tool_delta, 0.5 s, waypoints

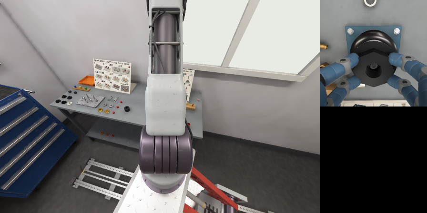R 15 597 587, 0 100 0, -98 0 22, 40, tips 19 -28 146, 18 29 146, -18 28 146, -18 -28 146. Base. Camera 1518, 0 72 69, 100 0 0

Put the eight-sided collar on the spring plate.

R500500528500500500485t500515496i500477493m500478493r500522493 B500500500
